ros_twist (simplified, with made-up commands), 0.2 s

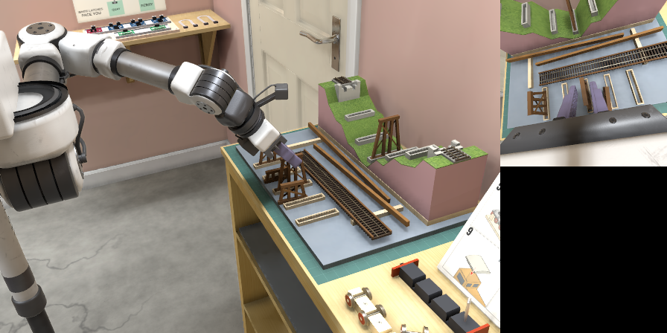R 678 116 88, 64 0 -77, 1 -100 1, 24. Camera 343 -673 589, 26 82 -52, 94 -34 -7

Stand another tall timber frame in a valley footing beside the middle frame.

twist: {linear: {x: 0.000, y: 0.000, z: 0.000}, angular: {x: 0.00, y: 0.00, z: 0.00}}
gripper: {position: 0.006}
